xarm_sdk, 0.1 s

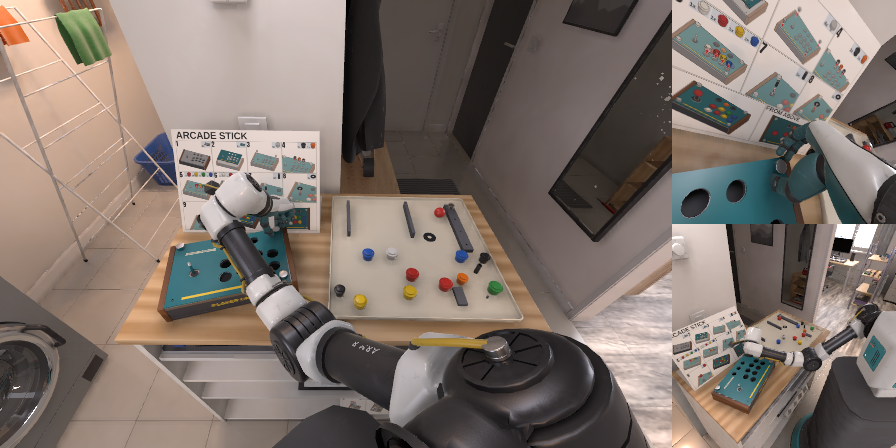R 602 -265 76, -1 0 -100, 50 -87 0, 27, tips 16 26 124, 24 68 125, 6 68 125, -10 40 66, -22 39 59. Base. Head -38 42. Camera 71 -54 611, 57 -46 -69, -61 -79 2
arm.set_servo_cartesian([601.7, -265.2, 75.8, -180.0, 0.3, 30.0])
arm.set_gripper_position(238)
arm.move_thumb(16.0, 25.7, 124.2)
arm.move_index(23.9, 67.5, 125.2)
arm.move_middle(6.4, 67.6, 125.4)
arm.move_ring(-10.2, 40.4, 65.6)
arm.move_little(-21.6, 38.8, 59.1)
base.move(0.0, 0.0, 0.0)
head.move(-37.9, 42.0)

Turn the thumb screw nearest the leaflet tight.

arm.set_servo_cartesian([600.7, -265.3, 74.9, -179.8, -0.1, 51.0])
arm.set_gripper_position(242)
arm.move_thumb(14.6, 25.4, 124.6)
arm.move_index(23.9, 68.2, 125.5)
arm.move_middle(6.4, 67.9, 125.4)
arm.move_ring(-10.3, 40.4, 65.7)
arm.move_little(-21.1, 38.9, 59.0)
base.move(0.1, 0.1, 0.0)
